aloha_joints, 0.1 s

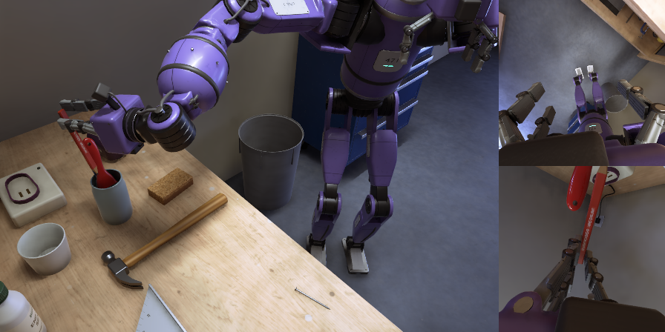R joints 121 76 -125 52 52 -94 -73, 580 -760 299, -32 -93 -20, 95 -32 -4, 14. L joints 142 57 -72 110 -55 98 -91, 413 -11 369, 0 0 -100, 0 -100 0, 128. Torso joints 439. Camera 1200 -358 739, -75 -5 -66, -7 100 0
[2.482, 1.000, -1.258, 1.926, -0.959, 1.709, -1.594, 1.00, 2.119, 1.332, -2.180, 0.900, 0.908, -1.642, -1.269, 0.11, 0.439]

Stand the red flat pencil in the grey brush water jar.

[2.481, 1.001, -1.258, 1.926, -0.959, 1.709, -1.594, 1.00, 2.112, 1.331, -2.178, 0.904, 0.910, -1.643, -1.261, 0.08, 0.439]
